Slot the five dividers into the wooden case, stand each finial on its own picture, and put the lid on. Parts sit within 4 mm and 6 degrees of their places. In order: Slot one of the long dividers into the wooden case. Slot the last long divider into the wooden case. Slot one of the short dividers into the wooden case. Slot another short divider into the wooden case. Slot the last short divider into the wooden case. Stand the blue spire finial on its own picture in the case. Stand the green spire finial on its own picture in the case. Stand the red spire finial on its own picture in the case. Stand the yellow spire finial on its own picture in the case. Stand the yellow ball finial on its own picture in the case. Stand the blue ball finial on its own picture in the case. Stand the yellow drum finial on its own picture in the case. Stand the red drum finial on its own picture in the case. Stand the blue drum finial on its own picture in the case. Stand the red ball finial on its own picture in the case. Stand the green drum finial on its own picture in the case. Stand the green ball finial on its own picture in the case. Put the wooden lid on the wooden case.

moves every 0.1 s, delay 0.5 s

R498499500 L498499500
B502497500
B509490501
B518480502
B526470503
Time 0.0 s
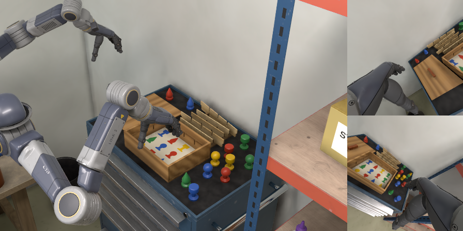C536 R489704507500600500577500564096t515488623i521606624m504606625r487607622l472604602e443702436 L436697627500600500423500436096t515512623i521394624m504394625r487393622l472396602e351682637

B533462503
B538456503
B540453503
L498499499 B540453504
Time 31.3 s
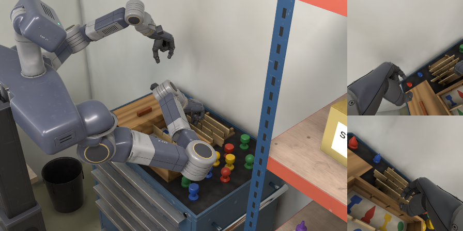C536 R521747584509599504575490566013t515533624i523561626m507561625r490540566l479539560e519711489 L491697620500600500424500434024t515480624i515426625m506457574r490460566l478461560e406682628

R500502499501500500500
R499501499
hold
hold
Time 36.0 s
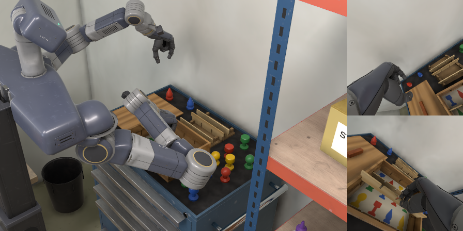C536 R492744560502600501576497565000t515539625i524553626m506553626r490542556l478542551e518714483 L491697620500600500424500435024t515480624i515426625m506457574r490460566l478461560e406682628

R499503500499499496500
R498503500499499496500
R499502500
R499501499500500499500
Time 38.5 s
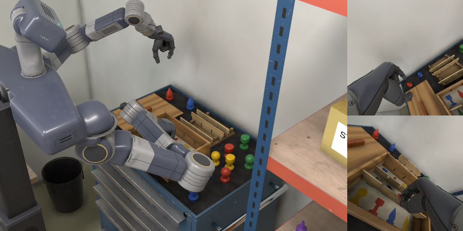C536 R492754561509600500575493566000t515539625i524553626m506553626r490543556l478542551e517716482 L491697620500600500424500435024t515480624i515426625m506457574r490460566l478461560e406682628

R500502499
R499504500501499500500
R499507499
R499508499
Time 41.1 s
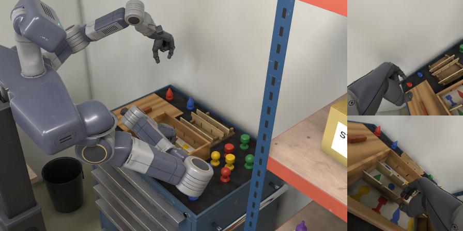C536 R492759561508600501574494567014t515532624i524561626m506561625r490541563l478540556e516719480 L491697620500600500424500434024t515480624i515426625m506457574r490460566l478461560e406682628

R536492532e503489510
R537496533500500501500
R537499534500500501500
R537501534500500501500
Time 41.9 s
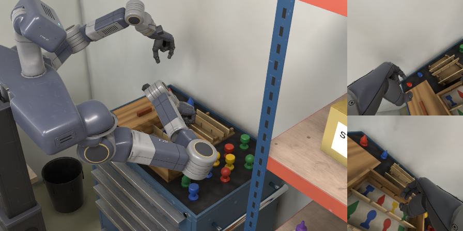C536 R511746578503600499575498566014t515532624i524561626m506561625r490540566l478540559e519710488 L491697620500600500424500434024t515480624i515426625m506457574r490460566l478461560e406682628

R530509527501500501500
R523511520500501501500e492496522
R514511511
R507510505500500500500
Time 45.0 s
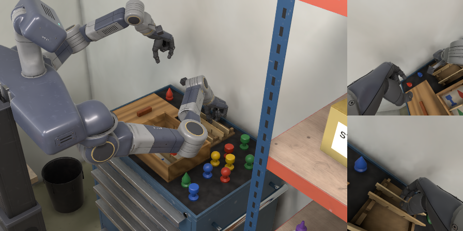C536 R540760605498600498576503565002t515537625i524553626m506554625r490540566l478540559e513708510 L491697620500600500424500434024t515480624i515426625m506457574r490460566l478461560e406682628

R499484499r500500497
R499476499500499500500l500500498
R498473498500497500500r500500497l500500498e504486500
R497475498501492500500
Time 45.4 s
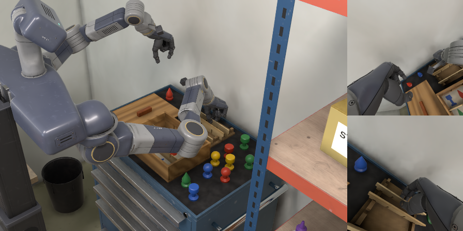C536 R540760606498600498576503565000t515539624i524553625m506554625r490540564l479540557e513708510 L491697620500600500424500435024t515480624i515426625m506457574r490460566l478461560e406682628

R496480497501486500500r500501497l500501498
R493484496500482500500
R489486494500481500500
R484487492501481500500r500501498l500501498
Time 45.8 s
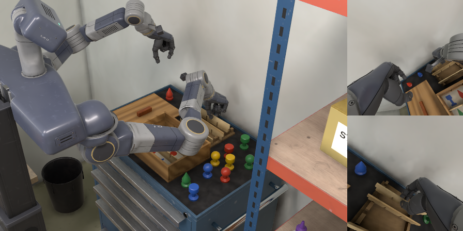C536 R540753606498600498575503566000t515539624i524553625m506554625r490540561l479540555e514706510 L491697620500600500424500435024t515480624i515426625m506457574r490460566l478461560e406682628

R479488490501480501500
R475490488501480501500e504503485
R472491487501481500500r499502499e504502485
R468492485501481500500e503504485
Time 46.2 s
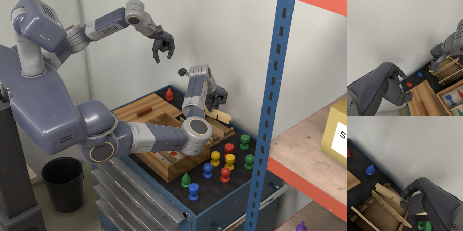C536 R538745605499600498560502580000t515539624i524553625m506554625r490541558l479541552e516703506 L491697620500600500424500435024t515480624i515426625m506457574r490460566l478461560e406682628

R463494483500480500500e502506486
R463495483500481500500e501507487
R465496484501484501500e500507489
R465497484501485501500e499508490
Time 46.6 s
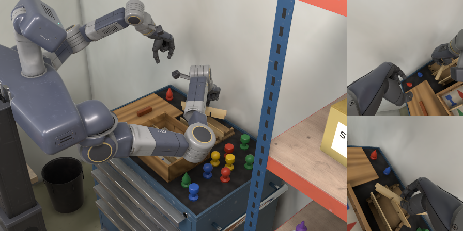C536 R529740600499600499534501594000t515539624i524553625m506554625r490541556l478542551e518704500 L491697620500600500424500435024t515480624i515426625m506457574r490460566l478461560e406682628

R461498482500483500500e499507491
R460499482500481500500e499507493
R464501483500480501500e498507495
R468502486500480501500e498507497
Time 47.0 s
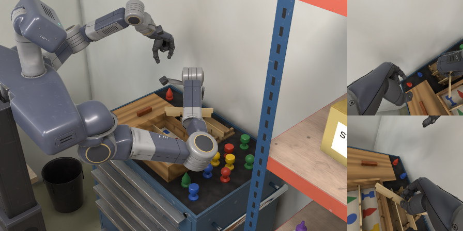C536 R516738594500600500509500600000t515539624i524553625m506554625r490543556l478542551e520706493 L491697620500600500424500435024t515480624i515426625m506457574r490460566l478461560e406682628

R473503488501481500500
R479505490501481500500
R484507492500480500500
R489507495500482500500
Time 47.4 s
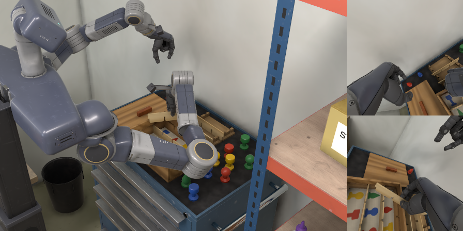C536 R498737586499600501479499598000t515539624i524553625m506554625r490543556l478542551e519709488 L491697620500600500424500435024t515480624i515426625m506457574r490460566l478461560e406682628

R494507497501485500500
R496508498501489501500
R498511499
R499510499499499500500
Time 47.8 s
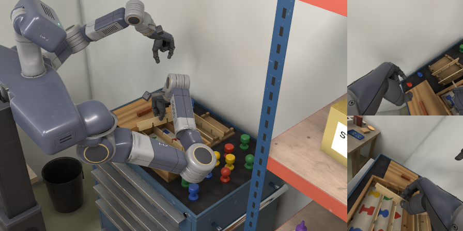C536 R488739581499600502452498588000t515539624i524553625m506554625r490543556l478542551e518712487 L491697620500600500424500435024t515480624i515426625m506457574r490460566l478461560e406682628

R500506499
hold
R499500499
hold
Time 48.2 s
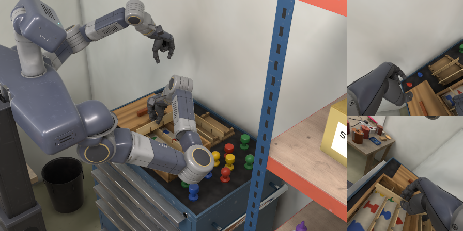C536 R485743580498600502435497576000t515539624i524553625m506554625r490543556l478542551e517715489 L491697620500600500424500434024t515480624i515426625m506457574r490460566l478461560e406682628

hold
R499501499501501501500
R498503499e500501497
R498504499500501501500i498491497
R499505500
R499508500
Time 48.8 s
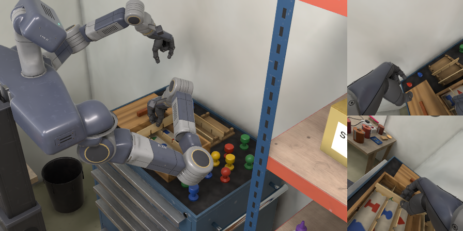C536 R485745580498600501435498576000t515539624i524553625m506554625r490543556l478542551e516717489 L491697620500600500424500435024t515480624i515426625m506457574r490460566l478461560e406682628

R499510499
R499511499
R499512499
R499511499
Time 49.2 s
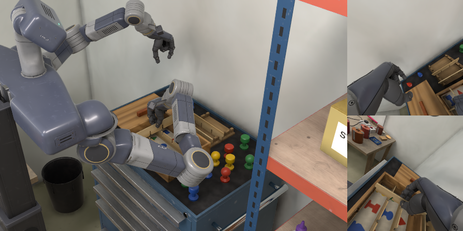C536 R485747580497600502436496577000t515539624i524553625m506554625r490543556l478542551e516717488 L491697620500600500424500435024t515480624i515426625m506457574r490460566l478461560e406682628

R500509499
R500506499
R499505499
R499505499
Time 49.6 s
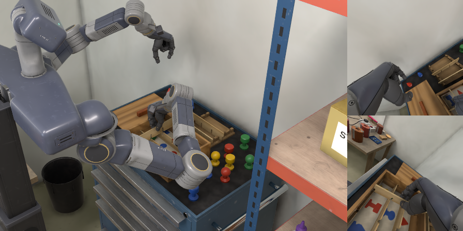C536 R485751580497600502436496577000t515539624i524552625m506554625r490543556l478542551e515719487 L491697620500600500424500434024t515480624i515426625m506457574r490460566l478461560e406682628

R499506499
R500506499500500500500
hold
Rt503513496m500495499
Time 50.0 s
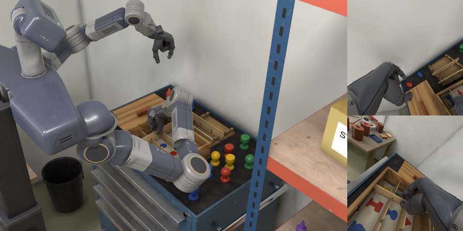C536 R485755580496600502436496577000t515539624i524552625m506554625r490543556l478542551e514722487 L491697620500600500424500435024t515480624i515426625m506457574r490460566l478461560e406682628

hold
hold
hold
R499500499501503501500
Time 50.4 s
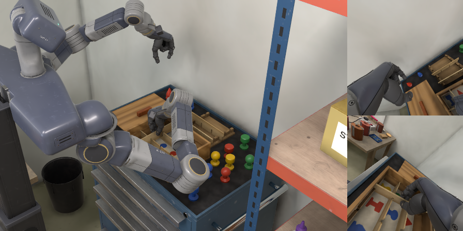C536 R485756580497600502436496577000t514539624i524552625m506553624r490543556l478542551e514722486 L491697620500600500424500435024t515480624i515426625m506457574r490460566l478461560e406682628

R499498499502505501500
hold
R499501499
R499504499
